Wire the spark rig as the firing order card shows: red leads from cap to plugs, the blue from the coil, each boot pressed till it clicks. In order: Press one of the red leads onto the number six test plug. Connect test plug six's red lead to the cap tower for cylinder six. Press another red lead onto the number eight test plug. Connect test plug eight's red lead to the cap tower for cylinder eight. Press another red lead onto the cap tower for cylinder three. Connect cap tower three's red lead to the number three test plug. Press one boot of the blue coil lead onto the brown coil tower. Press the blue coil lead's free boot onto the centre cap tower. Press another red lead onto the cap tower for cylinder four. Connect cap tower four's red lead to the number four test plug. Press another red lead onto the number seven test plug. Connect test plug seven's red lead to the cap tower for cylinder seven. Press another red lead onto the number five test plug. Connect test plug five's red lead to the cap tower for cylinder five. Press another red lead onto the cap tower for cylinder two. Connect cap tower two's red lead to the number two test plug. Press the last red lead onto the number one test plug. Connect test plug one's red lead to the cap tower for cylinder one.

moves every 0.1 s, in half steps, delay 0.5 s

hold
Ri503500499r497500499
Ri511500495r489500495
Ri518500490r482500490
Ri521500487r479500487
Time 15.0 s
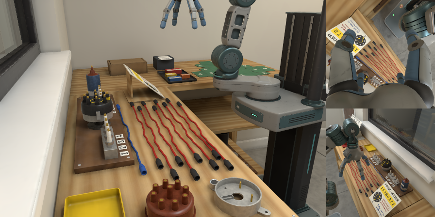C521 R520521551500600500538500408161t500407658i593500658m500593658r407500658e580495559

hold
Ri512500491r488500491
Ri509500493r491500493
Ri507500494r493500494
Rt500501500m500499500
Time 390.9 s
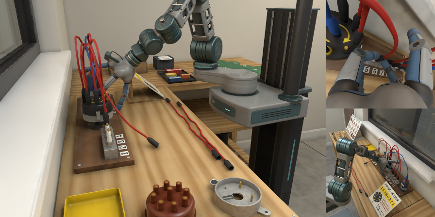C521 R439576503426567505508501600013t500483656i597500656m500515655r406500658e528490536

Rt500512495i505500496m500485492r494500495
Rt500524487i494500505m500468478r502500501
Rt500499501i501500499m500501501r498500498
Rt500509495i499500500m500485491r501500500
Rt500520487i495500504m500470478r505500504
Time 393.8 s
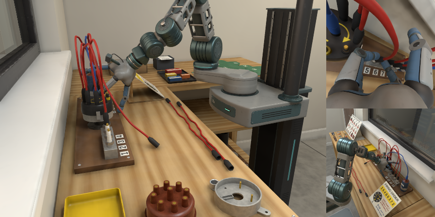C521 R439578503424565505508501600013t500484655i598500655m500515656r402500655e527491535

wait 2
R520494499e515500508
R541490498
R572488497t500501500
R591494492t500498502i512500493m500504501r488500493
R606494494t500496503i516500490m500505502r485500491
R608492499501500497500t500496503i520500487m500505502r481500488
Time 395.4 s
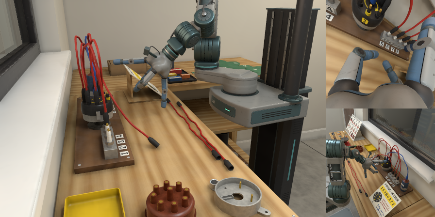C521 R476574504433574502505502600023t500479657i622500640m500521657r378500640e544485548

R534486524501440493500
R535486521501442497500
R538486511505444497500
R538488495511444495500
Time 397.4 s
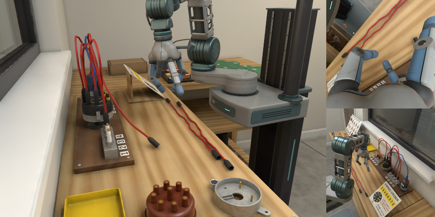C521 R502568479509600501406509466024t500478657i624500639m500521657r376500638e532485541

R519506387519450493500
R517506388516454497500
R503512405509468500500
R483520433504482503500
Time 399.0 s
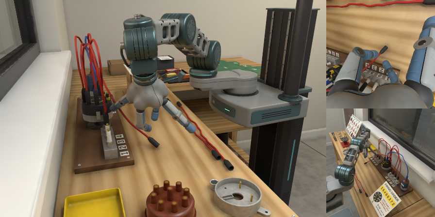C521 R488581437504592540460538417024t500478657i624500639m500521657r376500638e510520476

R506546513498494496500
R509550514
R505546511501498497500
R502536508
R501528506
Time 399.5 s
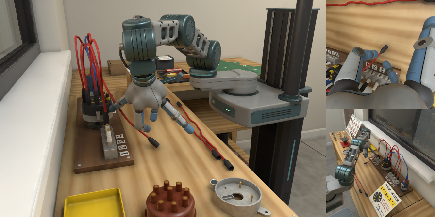C521 R488583437504592540460538417024t500478657i624500638m500521657r376500638e509521476

R501522506
R500516504
R499514503
hold
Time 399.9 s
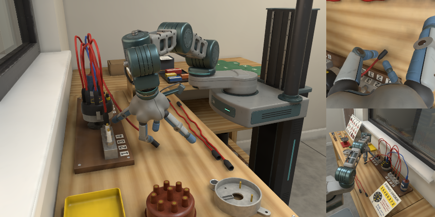C521 R490591439504592540463538415024t500478657i624500639m500521657r376500638e508528479

hold
hold
Rt500505500m500496500
hold
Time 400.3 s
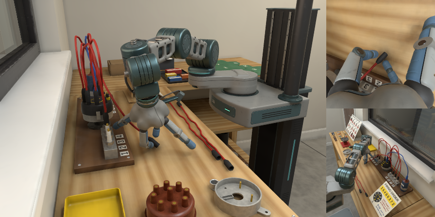C521 R490598441504592540463539415024t500478657i624500639m500521657r376500638e507532479

Rt500505500m500496500
Rt500505500m500496500
Rt500505500m500495500
Rt500502498m500496498
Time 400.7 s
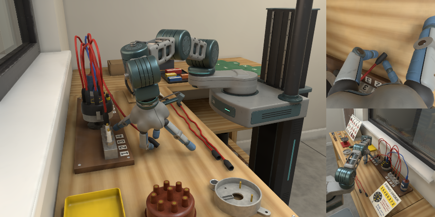C521 R490599441504592540463539415023t500478657i624500639m500521657r376500638e507532480

Rt500506495i498500502m500488493r502500502
Rt500514492i494500505m500479488r506500505
Rt500515493i493500506m500478488r507500506
Ri493500506r507500506
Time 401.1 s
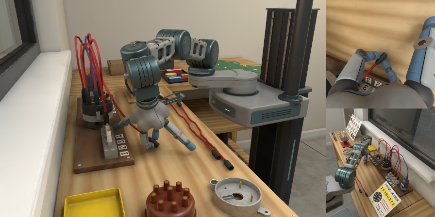C521 R490598441505592540463539415013t500485658i624500639m500517658r376500638e507532480

Ri493500505r507500505
Ri493500505r507500505
Ri493500505r507500505
Ri493500505r507500505
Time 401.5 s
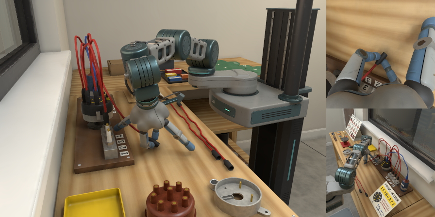C521 R490599441505592540463539415010t500486656i620500642m500515657r379500641e507532480

Ri493500504r507500505e505510506
Ri497500502r505500503
R506490495i499500501r501500501
R517476485i498500501r499500499
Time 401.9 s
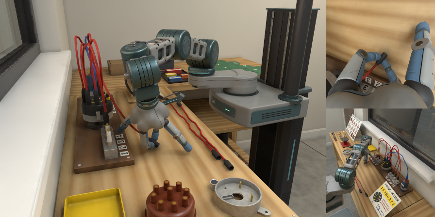C521 R490599441505592540463539415010t500487657i613500647m500515657r387500647e507532480

R535456470i500500499r500500499
R552442455i501500499r498500499
R565434442i498500501r500500499
R573432439i495500503r503500501
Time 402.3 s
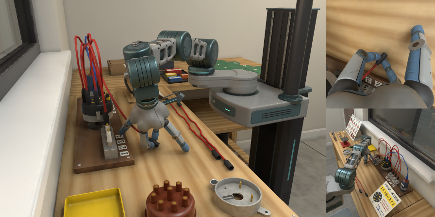C521 R490598441505591540463539416010t500487657i605500652m500515657r395500652e508534480

R554434465497502499500e545448483
R524440508491504495500r506500503
R489448552480502492500i499500500r507500503
R469456575469496490500
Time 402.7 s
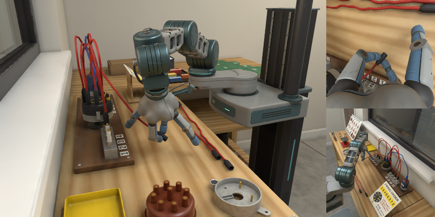C521 R498589434505592540463539415010t500487657i605500652m500515657r393500651e512525476

R464464582461486497500e507412645
R466470578456476505500i497500501e520434657
R471472574458466514500
R474474566461460521500
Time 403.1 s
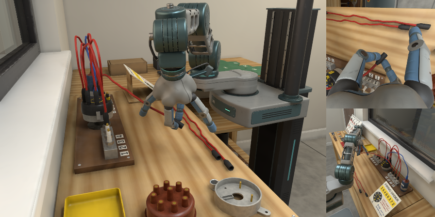C521 R507575430507593535463536414010t500487657i600500655m500515657r398500654e521513473

R476478560467458529500
R478478557472458533500
R478480552476458538500
R479482550481458540500
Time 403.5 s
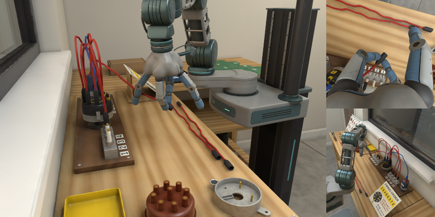C521 R500568445504600508475508404010t500487657i599500655m500515657r402500655e523495502

R481482549485460543500
R481482549488462545500
R480482552492464548500
R478482552495464549500
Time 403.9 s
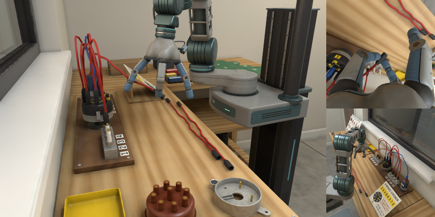C521 R494563457484597482507483402010t500487657i597500656m500515657r402500655e532487530

R476482556496468551500
R472480562499472554500
R458480560499482549500
R437486550498492538500e528498518
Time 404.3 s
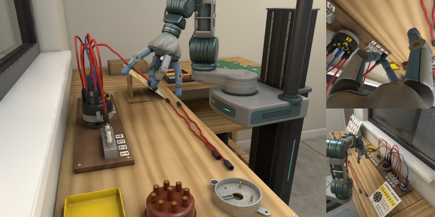C521 R489559468462585464541481411010t500487657i597500656m500515657r402500655e541484551

R426500522500498522500e511494477
R429512490500500509500
R431522467
R432526459
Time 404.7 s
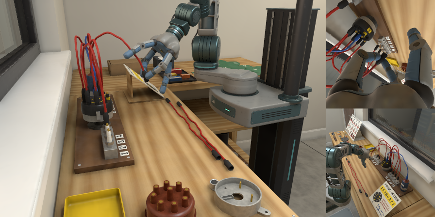C521 R483555480442566452564501423010t500487657i597500656m500515657r403500655e548484568

R437524461
R441522460
R448520465
R459518471
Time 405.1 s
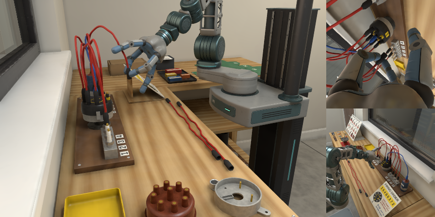C521 R470554484434556451565510424010t500487657i597500656m500515657r403500655e550483566

R475510481
hold
R499500498
hold
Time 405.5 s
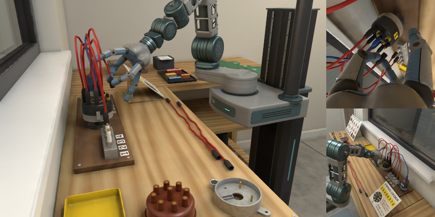C521 R455560475434557451565510424010t500487657i597500656m500515658r403500655e540484553

hold
R499502498
R497506499
R497510499
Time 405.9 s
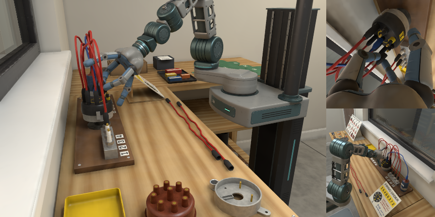C521 R450562472434557451565510424010t500487657i597500656m500515658r403500655e534486548

R499512498
R500512500
R500512500
R500510500
R501510502
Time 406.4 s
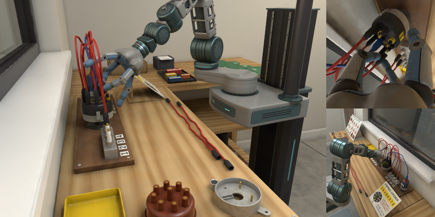C521 R450563471434556451565509424010t500487657i597500656m500515658r403500655e534486547

R501508502
R501508502
hold
hold
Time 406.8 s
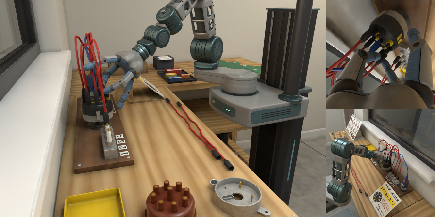C521 R450565471434556451565509424010t500487657i597500656m500515658r403500655e533486546

hold
R498504501
R500512500t500519489i502500499m500470479r498500499
R500520500t500526481m500459466
